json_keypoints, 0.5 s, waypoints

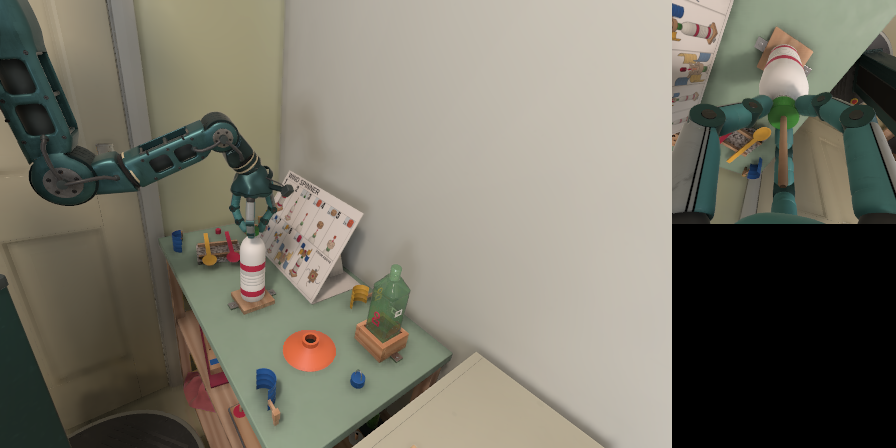R 332 -262 218, 0 1 -100, -80 60 0, 24, tips 0 -21 153, 18 10 152, -16 9 152. Base. Camera -305 -602 587, 88 19 -43, 26 -96 11
{"arm": {"points": [331.4, -262.8, 337.5, 349.3, -275.0, 217.5, 314.5, -248.8, 217.6], "thumb": [0.0, -20.9, 152.8], "index": [17.7, 10.2, 152.2], "middle": [-16.4, 9.5, 152.1]}, "base": [0.0, 0.0, 0.000]}

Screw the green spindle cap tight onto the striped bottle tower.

{"arm": {"points": [330.7, -262.7, 339.4, 352.3, -274.6, 219.4, 310.1, -249.1, 219.4], "thumb": [0.0, -24.1, 152.3], "index": [20.8, 11.9, 152.1], "middle": [-18.0, 10.8, 152.7]}}
